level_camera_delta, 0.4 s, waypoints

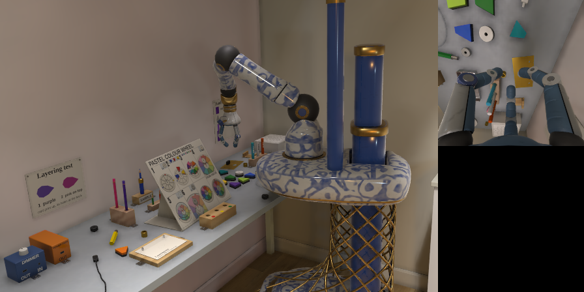R 29 517 1976, 1 100 -1, -48 1 88, 34, tips 0 -25 147, 21 12 147, -22 12 147. Base. Camera 644, -2 26 97, 100 6 0

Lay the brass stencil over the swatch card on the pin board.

R484557595501488501501t500499500i500500500m500500500 B500500500
